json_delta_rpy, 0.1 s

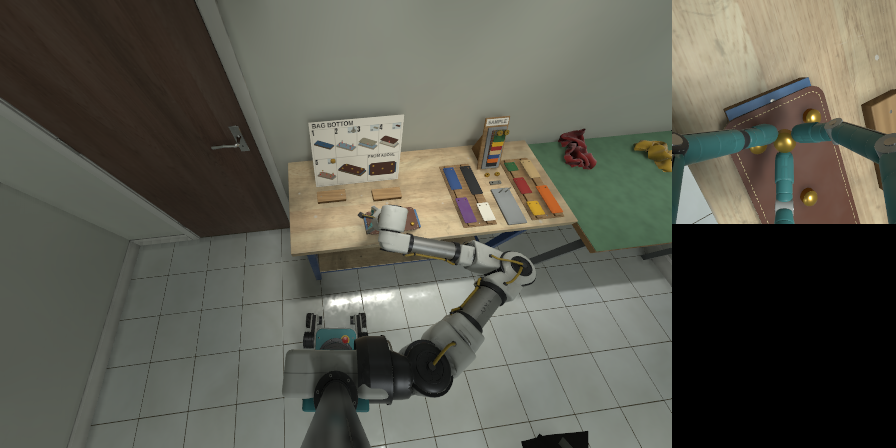R 559 -166 912, 41 3 -91, 69 -66 29, 14, tips 0 -12 199, 11 7 199, -12 7 199. Base. Camera 125 -7 1780, 44 1 -90, 1 -100 0

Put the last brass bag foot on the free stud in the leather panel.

{"arm": {"position": {"x": 5.4, "y": -22.1, "z": 0.7}, "rotation": {"roll": -0.6, "pitch": -1.0, "yaw": -0.9}, "grip": 0.00}}
